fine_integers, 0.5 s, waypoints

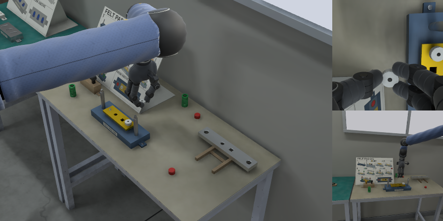R 850 -346 110, 2 4 -100, -86 50 0, 13, tips 0 -18 177, 15 16 177, -15 19 178. Base. Camera -422 -1036 1221, 71 33 -63, 42 -91 0
85047,-34635,10996,-15442,26893,316,1267,0,-1809,17677,1517,1563,17744,-1517,1853,17825,0,0,0

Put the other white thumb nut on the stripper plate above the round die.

81858,-24787,11010,-20139,23490,644,0,0,-870,17308,1517,899,17489,-1517,988,17541,0,1,-2
